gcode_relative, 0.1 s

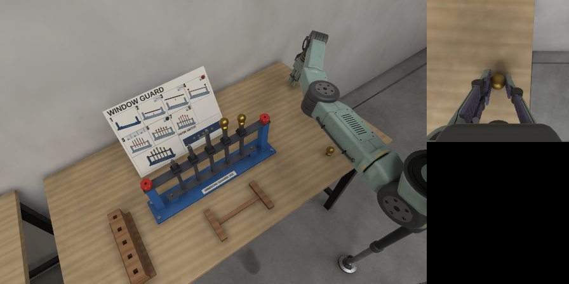R 760 -521 34, 25 -8 -97, -33 -94 0, 27. Base. Camera 398 462 874, 43 -42 -80, -78 -62 -9

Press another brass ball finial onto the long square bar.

G91 G1 X0.0 Y0.0 Z0.0 A0.0 B0.0 C0.0 S0.0
